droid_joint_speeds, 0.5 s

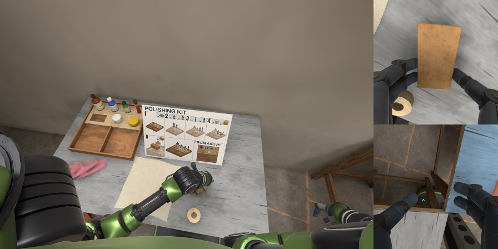R joints 74 -15 133 33 -110 102, 190 -482 161, -13 -13 -98, -95 -26 16, 53, tips 0 -36 146, 12 34 146, -12 34 146. L joints -48 -21 116 9 -56 166, 280 -24 46, 0 0 -100, 50 -86 0, 45, tips 0 30 145, 12 -31 147, -12 -31 147. Torso joints 696. Base. Camera 99 10 887, 52 8 -85, 16 -99 0

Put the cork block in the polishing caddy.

[0.00, 0.00, 0.00, 0.00, 0.00, 0.00, 0.58, 0.000, 0.000, 0.000, 0.000, 0.000, 0.000, 0.000, 0.000, 0.000, 0.00, 0.06, 0.43, -0.04, -0.48, 0.08, 0.76, 0.000, 0.000, 0.000, 0.000, 0.000, 0.000, 0.000, 0.000, 0.000, 0.000, 0.000, 0.000, 0.000]
